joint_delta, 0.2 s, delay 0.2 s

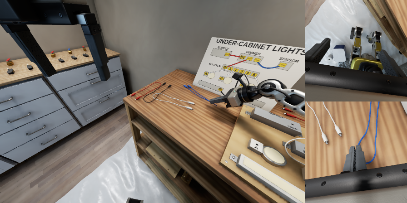R joints 64 57 -66 85 -80 51 -36, 572 -242 47, 43 56 -71, 79 -61 0, 2. L joints -13 136 53 116 -36 94 -124, 285 187 314, 0 0 -100, 0 -100 0, 110. Torso joints 397. Base. Head 8 41. Camera 123 12 398, 75 11 -66, 15 -99 0

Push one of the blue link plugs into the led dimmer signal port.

R428592530516584491386498 B500500500
